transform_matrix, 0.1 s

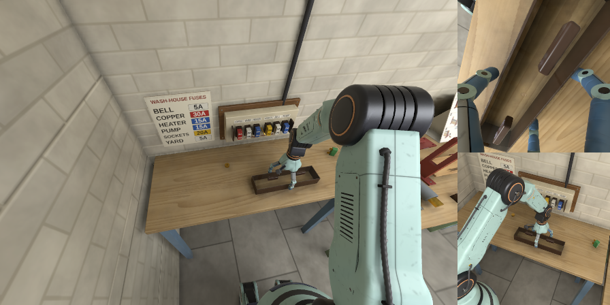R 492 -87 857, 0 0 -100, 99 16 0, 121, tips 0 -68 147, 59 34 147, -60 35 147. Base. Head -3 48. Camera 51 207 1535, 67 -3 -75, -4 -100 0
matrix: -0.155 0.988 -0.002 0.492 0.988 0.155 0.002 -0.087 0.002 -0.002 -1.000 0.857; gripper: 0.121; thumb: 0.000 -0.068 0.147; index: 0.059 0.034 0.147; middle: -0.060 0.035 0.147
base: 0.000 0.000 0.000
head: -0.044 0.842

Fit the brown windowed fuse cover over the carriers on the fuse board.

matrix: -0.155 0.988 -0.001 0.492 0.988 0.155 0.001 -0.087 0.002 0.000 -1.000 0.853; gripper: 0.103; thumb: 0.000 -0.061 0.147; index: 0.049 0.028 0.147; middle: -0.051 0.029 0.147
